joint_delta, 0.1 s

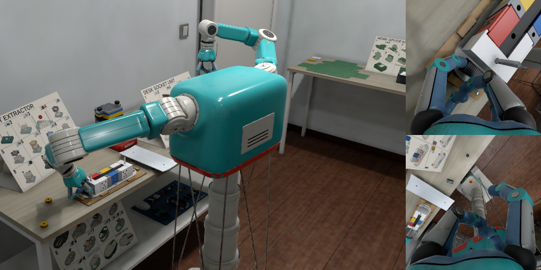R joints 86 77 -55 122 113 -102 -112, 353 -273 359, 0 0 -100, -100 0 0, 0, tips 0 18 99, 38 0 123, 0 19 87, -38 0 123. L joints 34 82 -65 100 -66 45 -78, 375 382 31, 7 -50 -86, 9 -86 50, 0, tips 0 -17 98, 22 0 123, 0 -19 87, -23 0 124. Torso joints 489. Base. Camera -849 1152 912, 59 -70 -41, -75 -66 4

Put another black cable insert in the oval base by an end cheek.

R500500500499500500500500t500504491i500500500m500500504r500500499 L500499499500499499501500t500496491i511500500m500500504r488500500
